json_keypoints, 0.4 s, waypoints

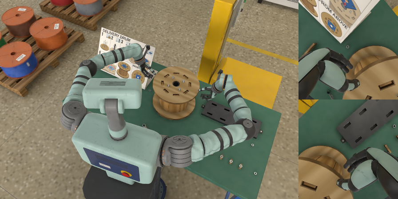R 528 -253 194, 11 85 -51, -6 -50 -86, 27, tips 13 20 104, 18 59 105, 3 59 105. L 566 59 195, -10 -86 -50, -7 -49 87, 26, tips 13 -20 104, 18 -59 105, 3 -59 105. Base. Camera -332 -259 1289, 54 21 -82, 34 -94 -1
{"right": {"points": [513.8, -355.8, 254.8, 529.1, -241.5, 214.3, 526.1, -265.0, 173.9], "thumb": [12.7, 19.6, 104.2], "index": [17.9, 58.7, 105.1], "middle": [3.1, 59.4, 105.0]}, "left": {"points": [578.7, 162.2, 255.0, 564.5, 47.5, 215.2, 567.8, 70.5, 174.9], "thumb": [12.6, -20.0, 104.0], "index": [17.8, -58.9, 105.1], "middle": [3.3, -59.2, 105.1]}, "base": [0.0, 0.0, 0.000]}

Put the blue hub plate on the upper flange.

{"right": {"points": [488.6, -323.8, 330.3, 499.3, -238.5, 243.4, 494.3, -277.3, 217.3], "thumb": [12.8, 19.3, 104.2], "middle": [3.1, 59.5, 105.0]}, "left": {"points": [530.0, 193.4, 337.8, 515.4, 79.3, 296.4, 518.9, 102.8, 256.4], "thumb": [12.7, -19.9, 104.0], "middle": [3.4, -58.8, 105.1]}, "base": [0.0, -0.1, 0.000]}
